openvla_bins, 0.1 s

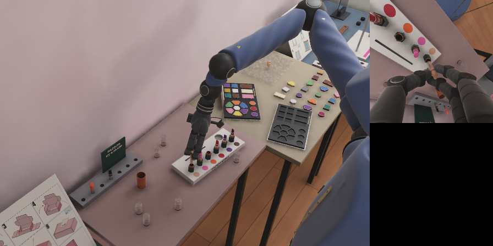R 23 110 1527, -25 87 43, -3 44 -90, 0, tips 0 -10 175, 15 15 178, -15 0 174. Camera 1211, 4 -75 -66

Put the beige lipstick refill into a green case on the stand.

128 130 129 126 128 128 0 128 128 128 128 128 128 128 128 128
